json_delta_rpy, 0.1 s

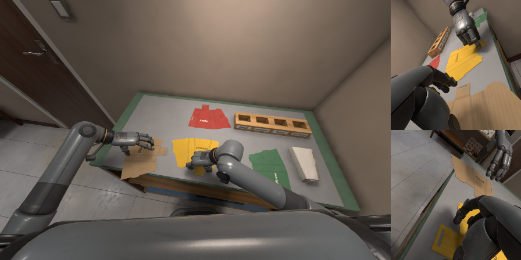R 337 -32 27, 1 0 -100, 30 95 0, 39, tips 17 7 121, 27 82 116, 6 44 74, -13 40 66. L 421 249 74, 3 -15 -99, -22 96 -16, 96, tips 17 13 122, 29 -106 123, 6 -107 125, -18 -107 121. Base. Camera 123 -3 631, 59 -2 -81, -4 -100 0

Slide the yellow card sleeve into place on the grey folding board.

{"right": {"position": {"x": -0.4, "y": 0.2, "z": -2.5}, "grip": 0.34, "thumb": {"thumb_x": -0.1, "thumb_y": 4.9, "thumb_z": 0.0}, "index": {"index_x": -0.5, "index_y": -4.5, "index_z": -0.5}, "middle": {"middle_x": 0.0, "middle_y": -0.4, "middle_z": -1.0}, "ring": {"ring_x": -0.1, "ring_y": 0.0, "ring_z": -1.8}}}
